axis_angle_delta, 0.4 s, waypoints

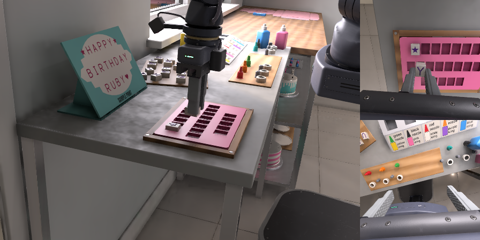R 365 -95 270, 0 0 -100, 0 -100 0, 110. L 301 610 65, 0 0 -100, 10 -100 0, 19. Camera 16 1236 322, 42 -82 -39, -88 -48 6

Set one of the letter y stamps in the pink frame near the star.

right position: 0.0 -0.1 0.0; rotation: 0.03 -0.01 -1.00 0.5
left position: -1.6 2.2 -1.6; rotation: 0.05 0.01 1.00 4.6; gripper: 1.3
